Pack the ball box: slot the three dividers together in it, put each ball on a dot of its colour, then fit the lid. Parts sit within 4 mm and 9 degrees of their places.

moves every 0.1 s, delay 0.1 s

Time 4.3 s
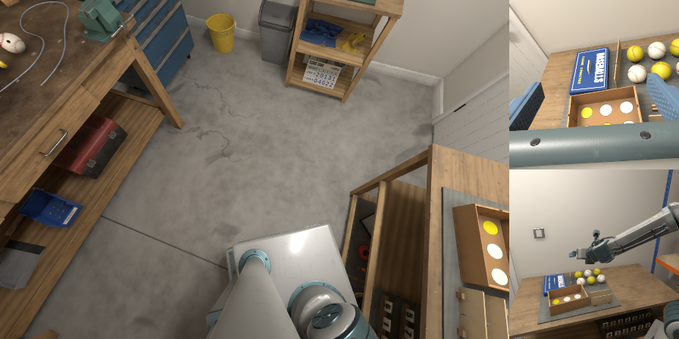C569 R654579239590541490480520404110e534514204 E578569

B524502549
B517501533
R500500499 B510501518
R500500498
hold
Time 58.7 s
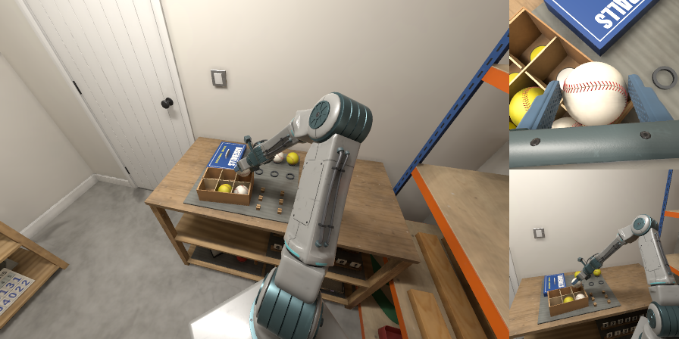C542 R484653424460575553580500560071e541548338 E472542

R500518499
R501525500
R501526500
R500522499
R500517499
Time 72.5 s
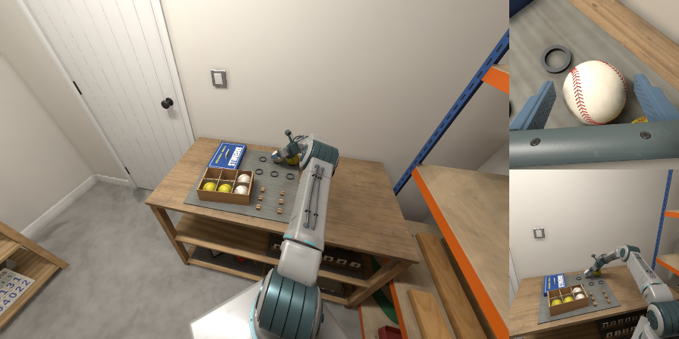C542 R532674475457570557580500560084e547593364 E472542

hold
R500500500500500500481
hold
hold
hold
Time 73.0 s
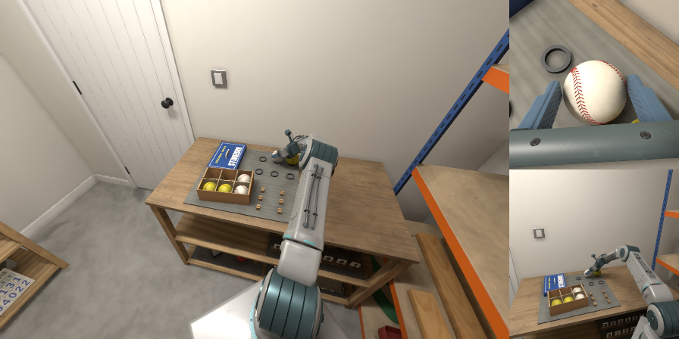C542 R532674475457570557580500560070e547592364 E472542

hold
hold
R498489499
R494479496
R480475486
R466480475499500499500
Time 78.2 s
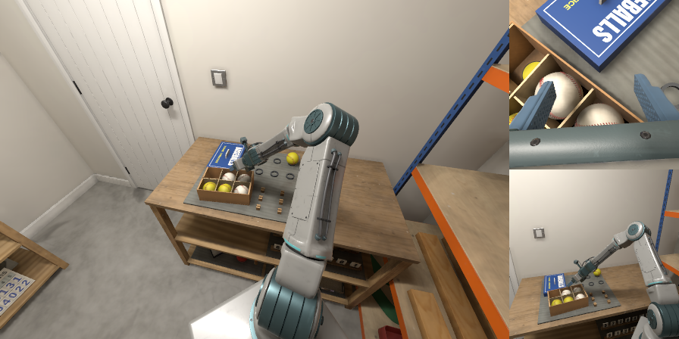C542 R484659435460573556582500558084e542558347 E472542

R554504524
R555504524501503501500
R554504524
R553504524501502500500
R553504524501502500500
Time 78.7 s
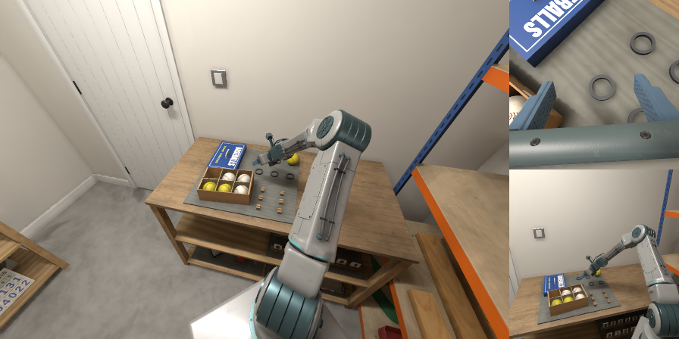C542 R512661447461572558584500555084e550563347 E472542

R553504524501502500500
R554503524501502500500
R553503524501502500500
R552504523501503500500e513523508
R548503521
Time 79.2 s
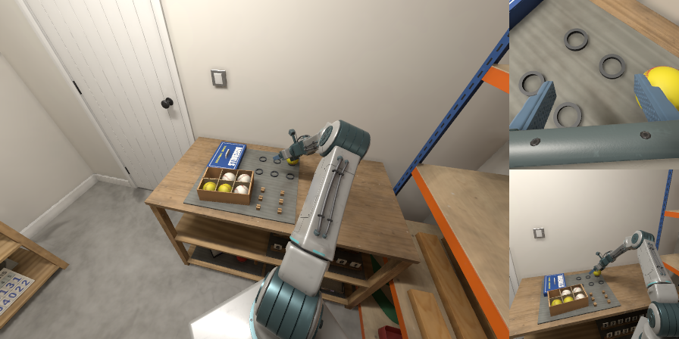C542 R537663458463571560585500552084e554570350 E472542

R542503518501502500500
R531502514
R522501510501501500500
R513500507
R507500504
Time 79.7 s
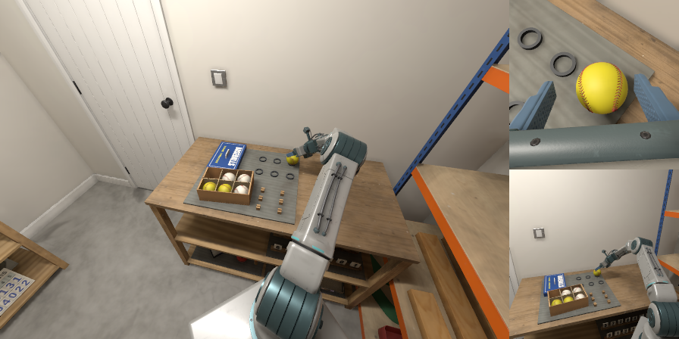C542 R555664466464570562587500550084e558581354 E472542

hold
hold
hold
R499506503
R498512505
R496517507
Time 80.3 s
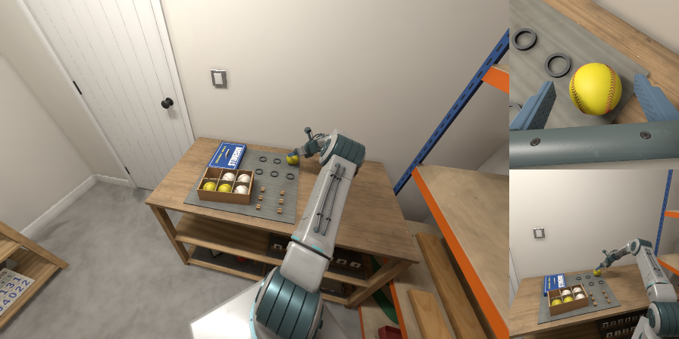C542 R555667468465570562587500550084e558584356 E472542

R496517506
R496515505
R498512504
R499506503
R499504501
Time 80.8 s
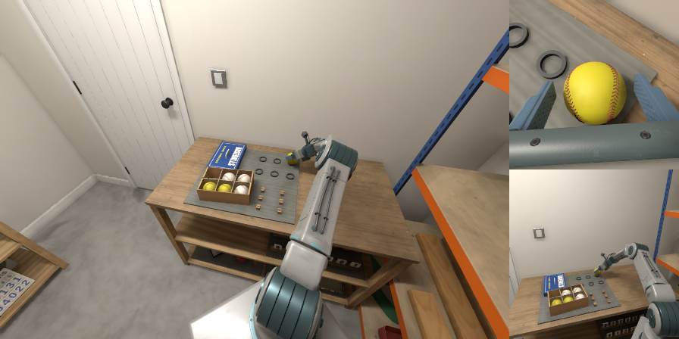C542 R554674470465570562587500550084e557590359 E472542

hold
hold
R500499500500500501481
hold
R500500500
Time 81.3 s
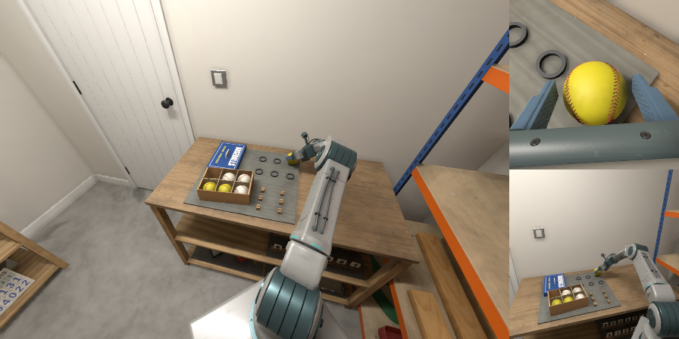C542 R554674470464570562587500550070e558591359 E472542

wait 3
R500488500
R498475500
R493459497500499499500e494471492
R485453493
R473455487499498500500
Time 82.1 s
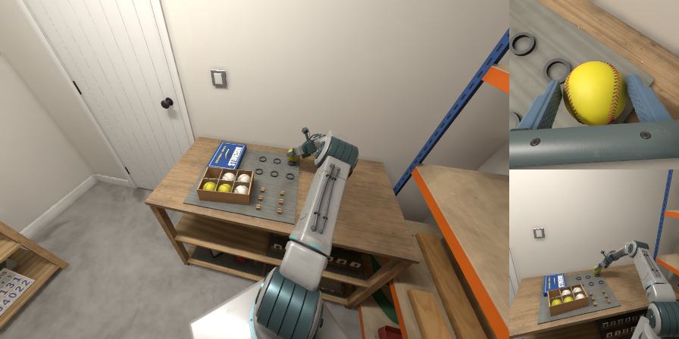C542 R552663469464570562586500550070e555580355 E472542

R460466481499498500500
R451481478499498500500
R449492477499498500500
R447499476499498500500e489478488
R447501475500498500500e491481489
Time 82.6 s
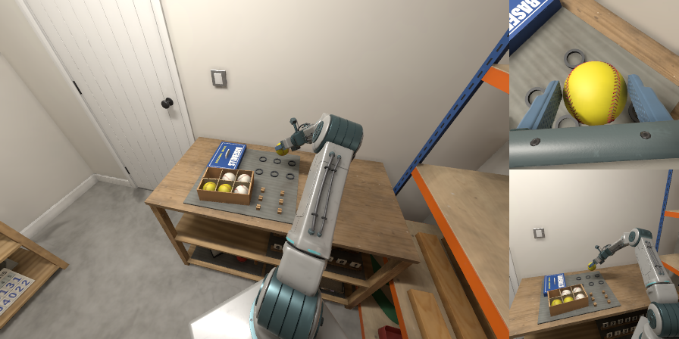C542 R530651459462571560585500553070e547562349 E472542

R448501475500498500500e490483491
R447500476499498500500e488485493
R446501476499498500500e487488494
R446501475
R446501475500498500500
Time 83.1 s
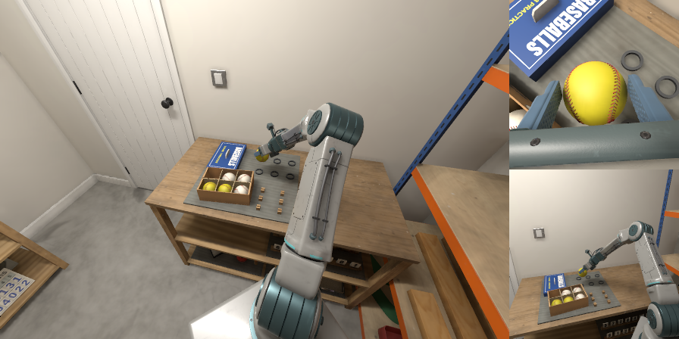C542 R502651447461571558583500556070e541555345 E472542

R447501475499498500500
R447501476499498500500
R447501476499498500500
R447502475499498500500
R448501476500498500500
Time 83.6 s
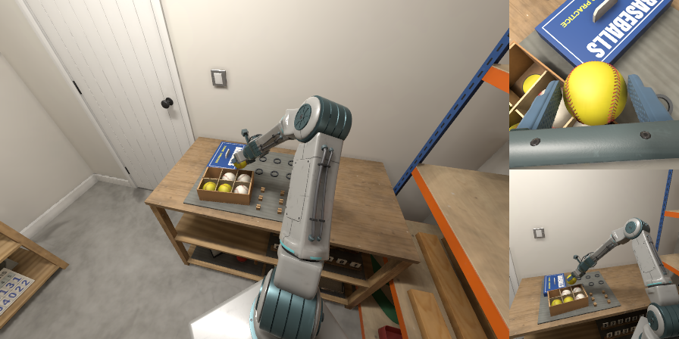C542 R474652434459572556581501558070e531551344 E472542

R453500478500498500500
R459500481
R469500485
R478500489
R487500494
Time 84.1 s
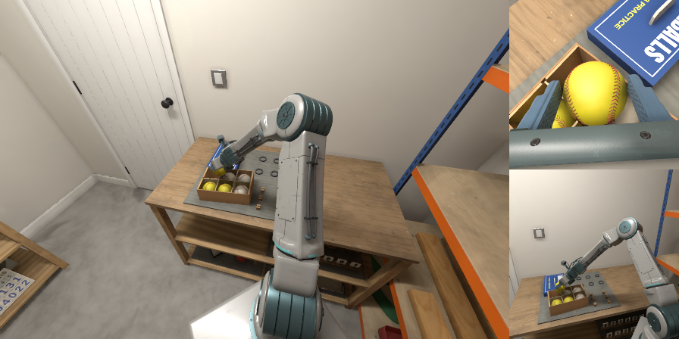C542 R453652424458573555580501560070e523551345 E472542

R493500497
hold
hold
hold
hold
R494507507500499500500
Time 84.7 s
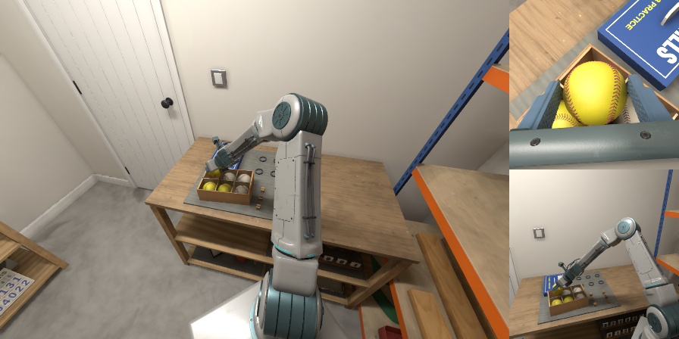C542 R450653423458572555580501560070e522551346 E472542

R488515514
R487523516
R490525512
R495524506
R498520502
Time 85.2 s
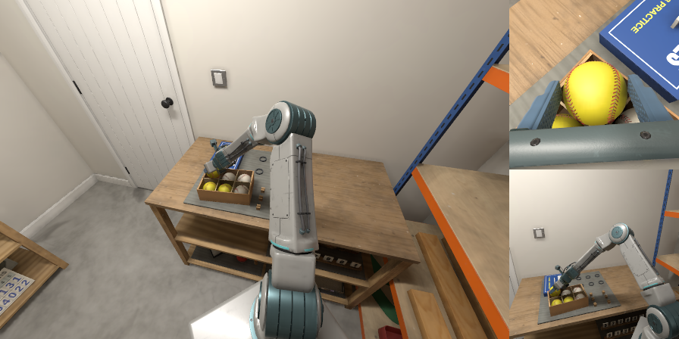C542 R445662429458573554579501561070e520562355 E472542

R500512500
R501505500500499500510
hold
hold
hold
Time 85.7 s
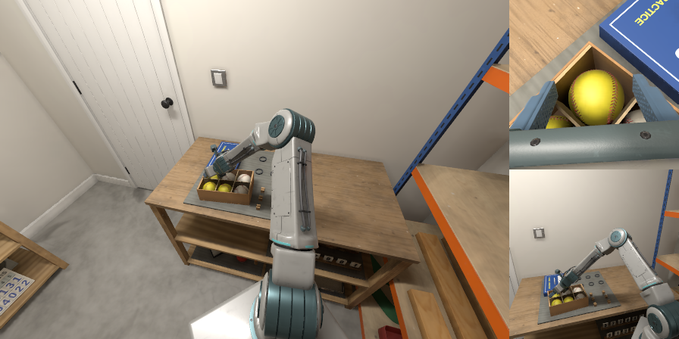C542 R445667429457573554579501561080e521565357 E472542

hold
R500500500500500500492
hold
hold
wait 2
R500489500500502500500
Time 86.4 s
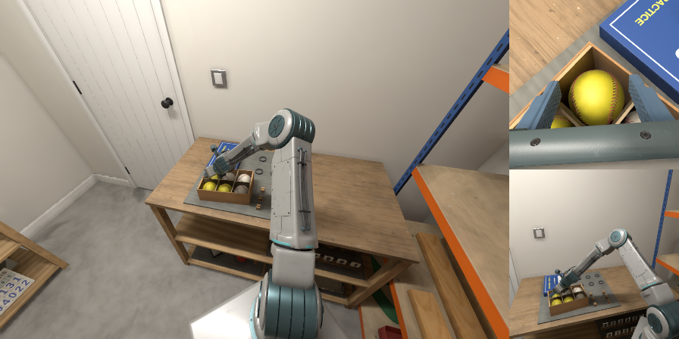C542 R445667429457573554579501561072e521565357 E472542

R502476501500504500500
R510463502499502501500
R519459505498499502500
R524460515498501502500
R524465524497506501460e456476474
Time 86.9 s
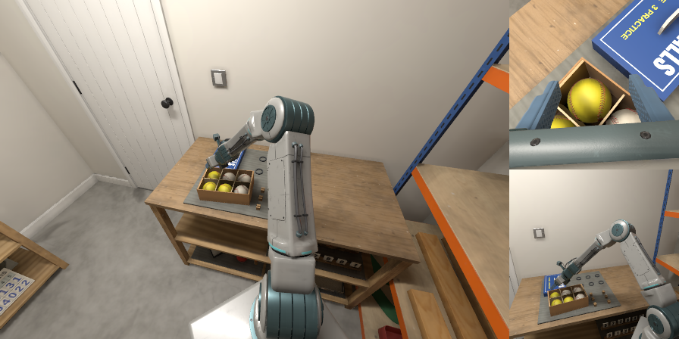C542 R452650432458573554581504559072e512550345 E472542

R520479534496512500460
R519495540495516499460
R515509541495518498486
R510515538496519498500
R505517535498519498500
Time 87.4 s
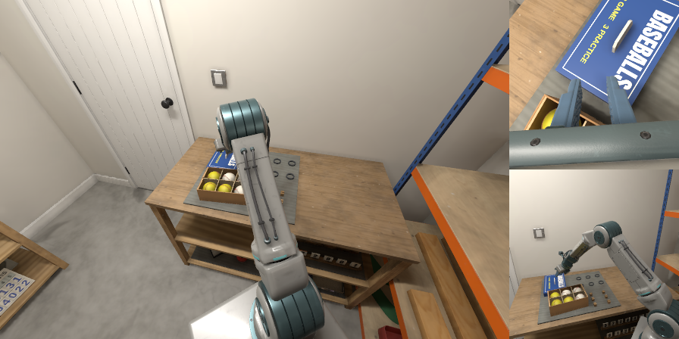C542 R460648451473578557593507535026e487555344 E472542

R503519534500520498500
R500520532501520498500
R499520531501519498500
R499519532503519497500
R498519531505518497500
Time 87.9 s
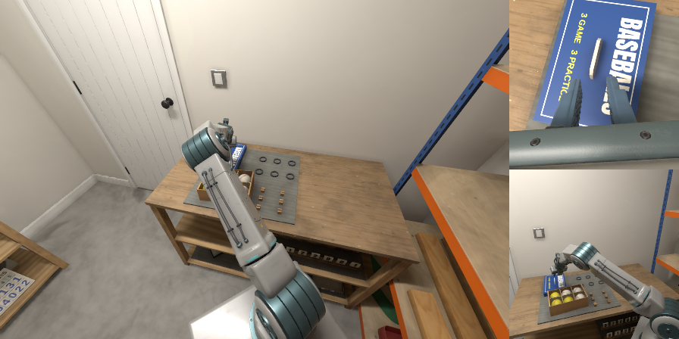C542 R460657467496578562600504502026e465580349 E472542

R496517527506516497500
R498515524506514498500
R498511518505510498500
R499508512503507498500
R499504507502504499500
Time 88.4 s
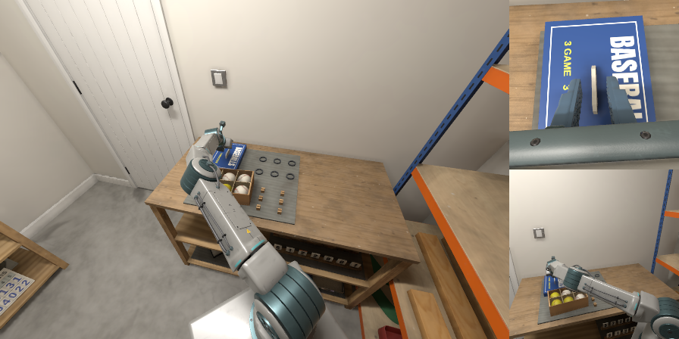C542 R459663478514573567598500480026e459604353 E472542

R500503504501503500500
R500502502501501500500
R501501501
hold
hold
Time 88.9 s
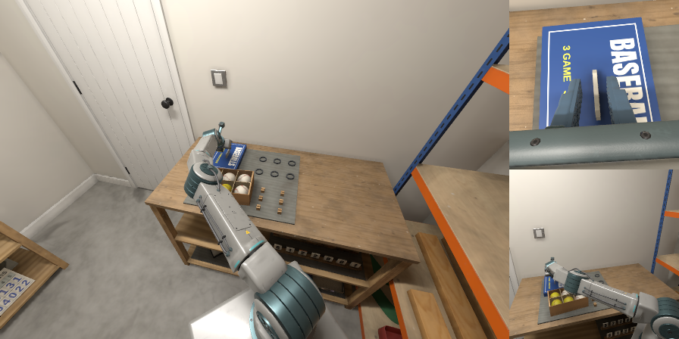C542 R459665480515572568598500478026e460606354 E472542

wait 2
R500508501
R500517501
R500524501499500500500
R501523501
R501520501
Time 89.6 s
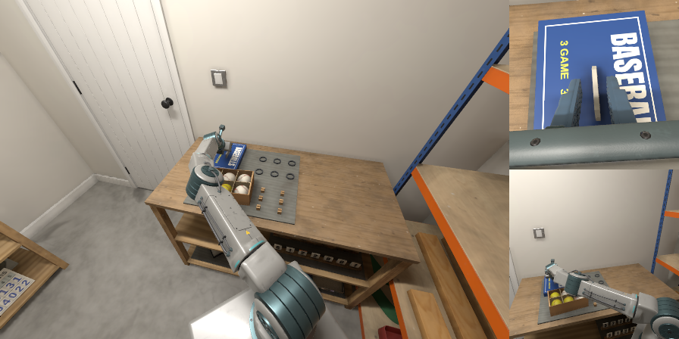C542 R459671480515572567598500478026e461612355 E472542

R500516500
R499509500
R499504500
R500501500
hold
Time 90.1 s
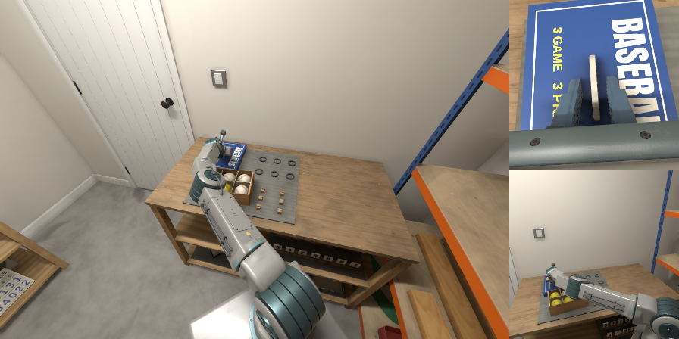C542 R459677480515572567598500478026e461615356 E472542

R500500500500500500474
hold
hold
hold
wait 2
R500489500500496500500
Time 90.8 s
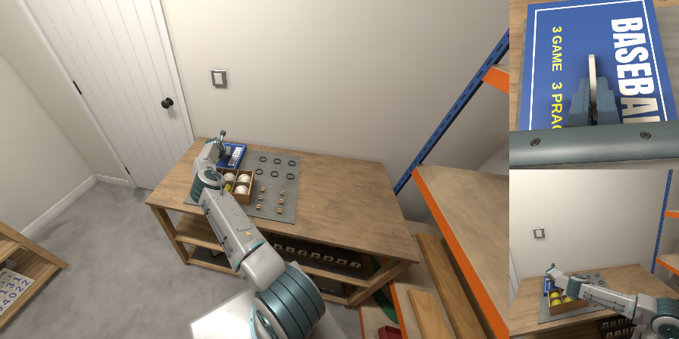C542 R459677480515572567598500478005e461615356 E472542

R500478499500492500500
R499467498500487500500
R498464496500484500500
R499463494500482500500e519443499
R500465491500481500500
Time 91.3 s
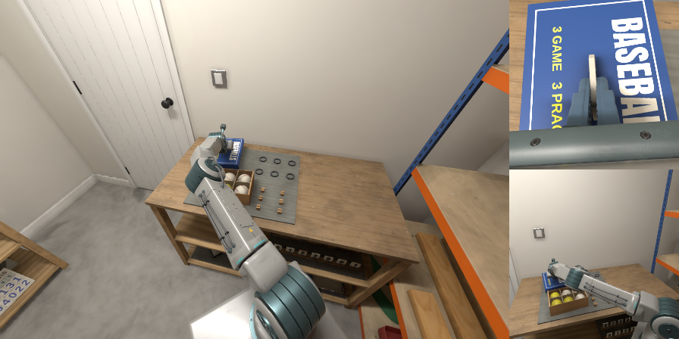C542 R458664479502572569600500498005e464594354 E472542

R500468488500480500500
R500472486500480500500
R500476483500480500500
R501479481499480500500
R501483478499480500500
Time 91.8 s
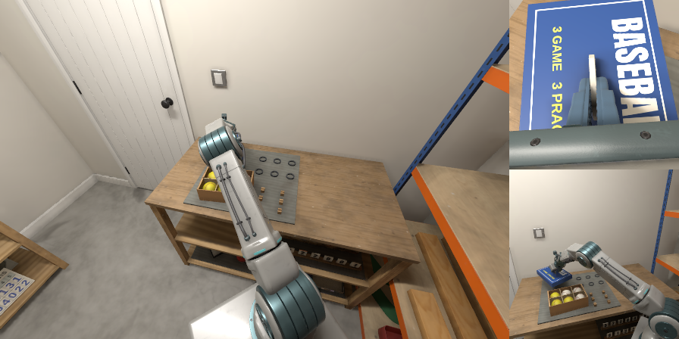C542 R458649472478572566595500533005e483570353 E472542

R502487475500480500500
R503491472500479500500
R503494469499479500500
R504498467499480500500
R504502464500480500500
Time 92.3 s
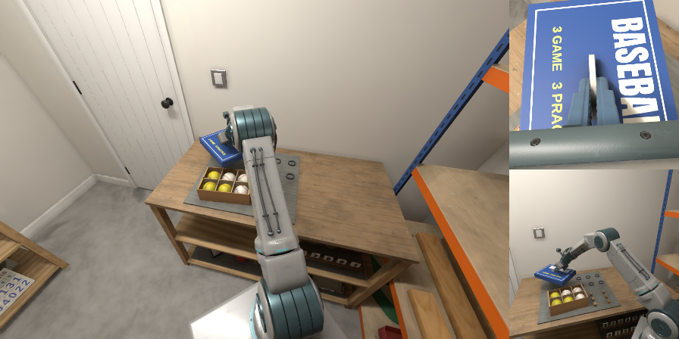C542 R458643458456572553577500564005e502558350 E472542

R506505461500480500500
R506506458499480501500
R507508456499480500500
R507509455499480500500e526492493
R508512452499480500500e524493493
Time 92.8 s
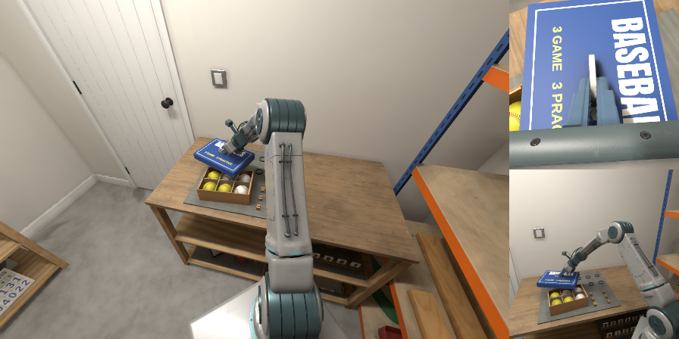C542 R461645436440572535550499587005e517552347 E472542

R509513451499481500500
R507514460499482500500
R505514473499484500500
R503513485499488500500
R501509493500492500500
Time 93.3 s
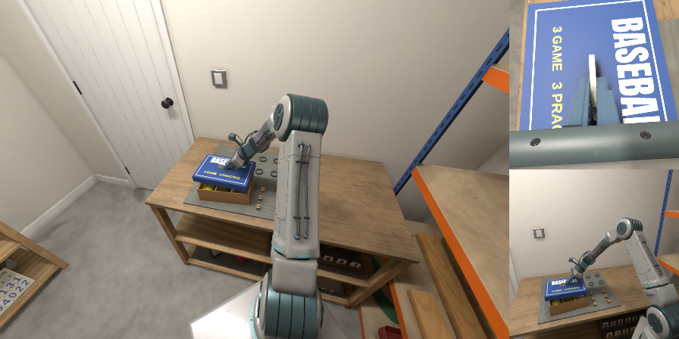C542 R464651417432572514520500598005e523551346 E472542

R501506497500495500500
R500503499500497500500
hold
R500500500
hold
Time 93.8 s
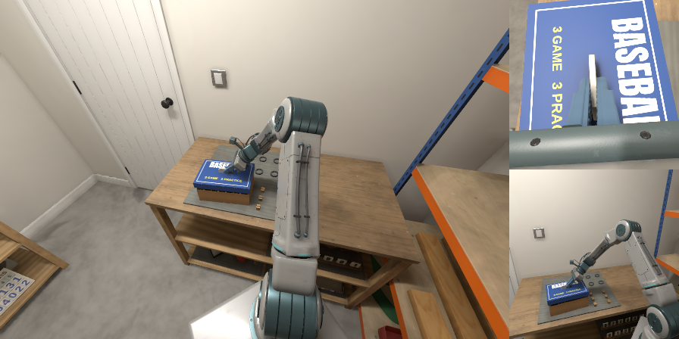C542 R464653416431572510513500599005e524553347 E472542

hold
hold
R498500498502500497500
R497501496504500495500
R497503496504499496500
R500505499
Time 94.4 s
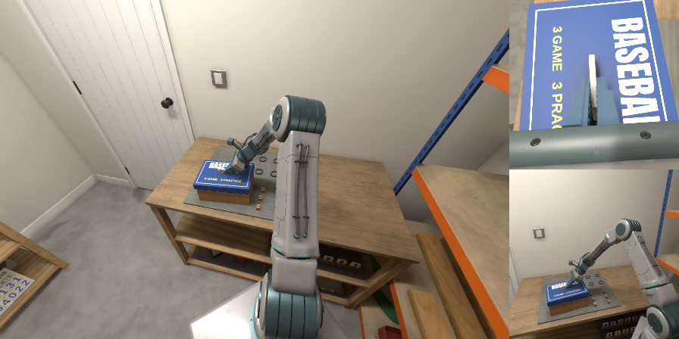C542 R463654415434574512513496599005e522551346 E472542

R503506502
R503505503
R503505502499501501500
R502506501498501502500
R501508501497500503500
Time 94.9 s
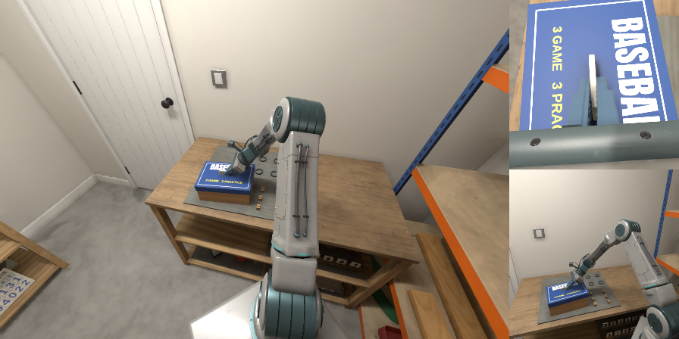C542 R464657416433574512513496599005e523554348 E472542

R500509501497500503500
R500506500498500502500
R500502500499500501500
hold
hold
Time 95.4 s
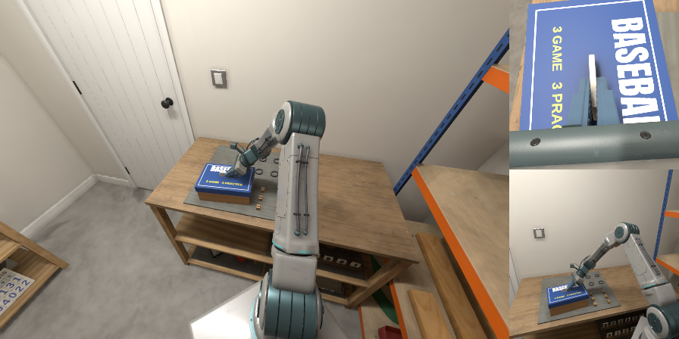C542 R464660416431572509513500599005e524556350 E472542

R500506500
R500511499
R499513500
R500509500
R500505500
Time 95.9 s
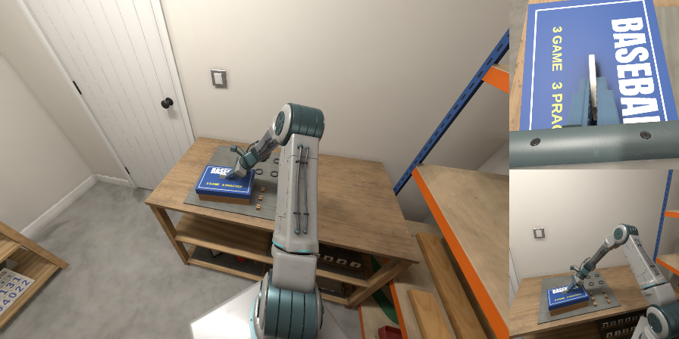C542 R464664416431572509513500599005e525558352 E472542

hold
hold
hold
R500501500500500500521
hold
hold
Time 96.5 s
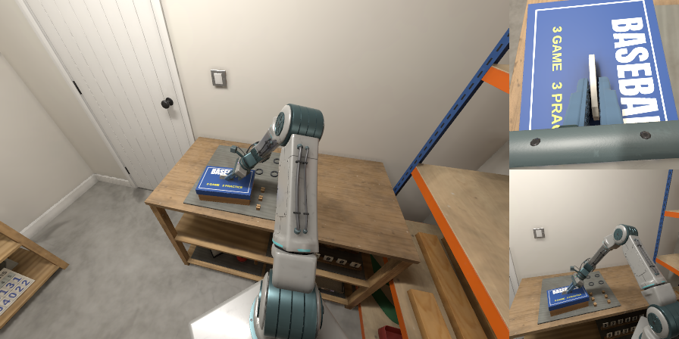C542 R464665416431572509513500599026e525559352 E472542

hold
R500495500
R500486500
R502475499
R505466499
R509460499
